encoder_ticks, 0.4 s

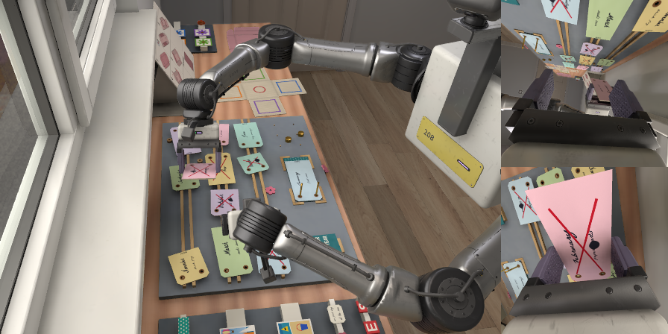R joints 92 40 -90 77 -72 67 -37, 651 -200 180, 15 46 -88, 95 -32 0, 75. L joints 76 19 -64 70 108 -81 -58, 611 13 193, -18 -67 -72, 97 -25 -1, 88. Torso joints 298. Base. Camera 862 577 894, -30 -68 -66, -92 38 3
3092,2504,1020,2928,1232,2815,1623,75,2917,2269,1319,2841,3275,1123,1393,88,298,0,0,2048

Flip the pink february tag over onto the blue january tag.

2987,2665,1222,3084,1466,2658,1501,70,2837,2164,1448,2805,3416,1253,1359,88,297,0,0,2048
